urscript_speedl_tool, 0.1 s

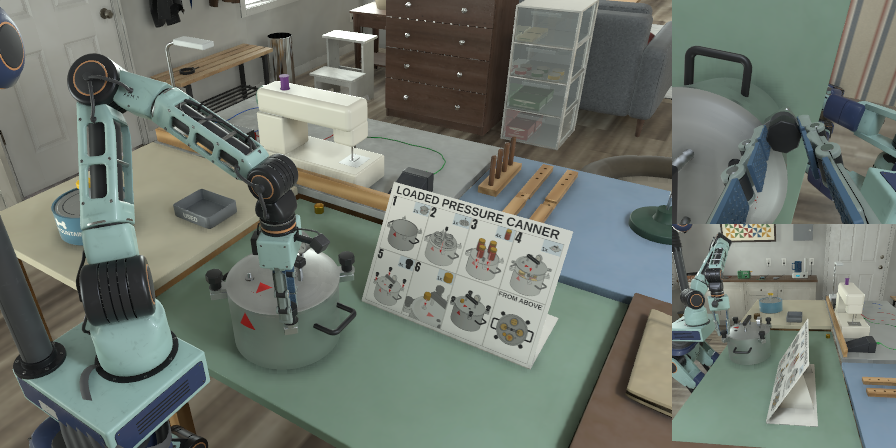R -121 738 889, 1 100 1, -15 1 -99, 34. Base. Camera 1692, -2 53 85, 100 4 0

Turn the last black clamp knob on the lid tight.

speedl(in_tool([0.002, -0.003, 0.000, 0.00, 0.00, 0.00]), a=5)
rq_move(168)
set_base([0.000, 0.000, 0.00])
